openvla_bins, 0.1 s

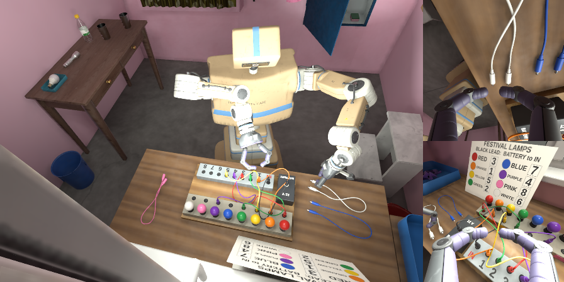R 186 108 976, 29 95 -6, -95 29 -9, 17, tips 0 -17 130, 0 17 131. L 461 164 1079, -8 51 86, -50 72 -48, 17, tips 0 17 130, 0 -16 130. Base. Camera 1048, -10 -60 -80

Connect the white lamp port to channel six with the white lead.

128 128 128 128 128 128 35 128 128 128 128 128 128 128 128 128 128 128 128 34 128 128 128 128 128 128 128 128 128
